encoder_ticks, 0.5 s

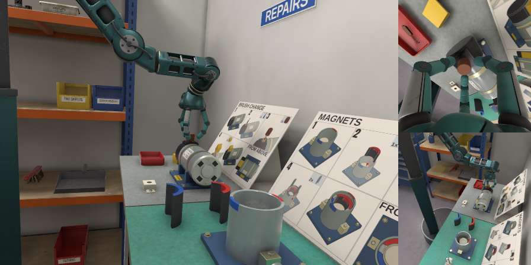R joints 44 33 54 36 -104 68, 442 -269 140, 0 -1 -100, -31 -95 1, 43, tips 0 -30 153, 25 15 152, -26 15 152. Torso joints 828. Base. Camera -402 -761 296, 87 47 -15, 49 -87 7
2554,2427,2668,2459,861,2819,43,0,-30,153,25,15,152,-26,15,152,828,0,0,2048

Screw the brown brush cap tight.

2476,2634,2248,2105,810,2134,43,0,-30,152,26,15,152,-26,15,152,828,0,0,2048
